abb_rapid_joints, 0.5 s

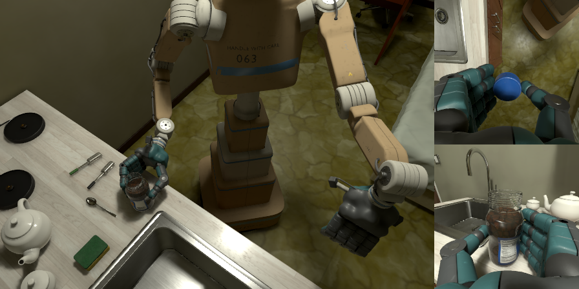R joints -34 21 113 94 23 18, 403 -483 77, 92 -39 -7, -39 -92 2, 68, tips 0 -51 180, 43 42 184, 14 43 184, -14 42 184, -43 42 184. L joints 69 9 44 -157 108 154, 694 113 194, 0 -14 -99, -74 67 -9, 56, tips 0 44 180, 43 -37 183, 14 -37 183, -14 -37 183, -43 -37 183. Torso joints 638. Camera 964 -289 1027, -60 9 -80, 16 99 -1
T_ROB_R: MoveAbsJ [-33.6,21.3,113.2,94.4,22.5,18.2], vmax, fine, tool0;
T_ROB_R: g_MoveTo 68.0;
T_ROB_R: Set_thumb [0.0,-51.3,179.7];
T_ROB_R: Set_index [42.7,42.4,183.6];
T_ROB_R: Set_middle [14.2,42.5,183.6];
T_ROB_R: Set_ring [-14.2,42.4,183.6];
T_ROB_R: Set_little [-42.7,42.4,183.6];
T_ROB_L: MoveAbsJ [69.1,8.8,44.1,-156.9,108.1,153.5], vmax, fine, tool0;
T_ROB_L: g_MoveTo 55.6;
T_ROB_L: Set_thumb [0.0,44.1,179.8];
T_ROB_L: Set_index [42.7,-37.3,183.2];
T_ROB_L: Set_middle [14.2,-37.2,183.1];
T_ROB_L: Set_ring [-14.2,-37.4,183.2];
T_ROB_L: Set_little [-42.7,-37.2,183.1];
Set_torso [638.2];

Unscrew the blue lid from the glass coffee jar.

T_ROB_R: MoveAbsJ [-33.6,21.3,113.2,94.5,22.5,18.2], vmax, fine, tool0;
T_ROB_R: g_MoveTo 74.2;
T_ROB_R: Set_thumb [0.0,-53.7,179.6];
T_ROB_R: Set_index [42.7,46.7,183.6];
T_ROB_R: Set_middle [14.2,46.7,183.6];
T_ROB_R: Set_ring [-14.2,45.0,183.5];
T_ROB_R: Set_little [-42.7,45.1,183.5];
T_ROB_L: MoveAbsJ [69.1,8.8,44.0,-156.9,108.1,153.5], vmax, fine, tool0;
T_ROB_L: g_MoveTo 40.8;
T_ROB_L: Set_thumb [0.0,18.7,173.4];
T_ROB_L: Set_index [42.7,-25.7,180.6];
T_ROB_L: Set_middle [14.2,-25.7,180.6];
T_ROB_L: Set_ring [-14.2,-25.8,180.6];
T_ROB_L: Set_little [-42.7,-26.7,180.6];
